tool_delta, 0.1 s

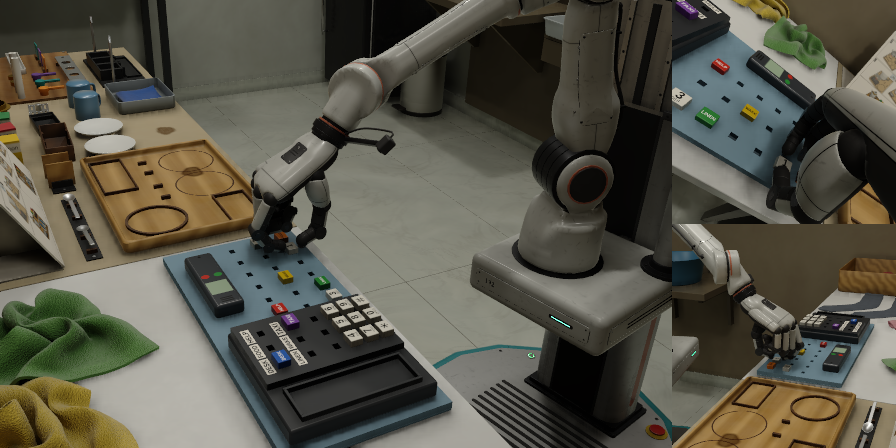R -62 634 1098, -1 100 0, -89 -1 -46, 7, tips 24 46 155, 25 87 157, 9 62 105, -14 57 94, -30 56 84. Camera 655, 1 47 88, 100 -2 0

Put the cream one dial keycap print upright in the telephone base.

R500500500500500500493t500505500i501495500m499501500r500500500l500500500
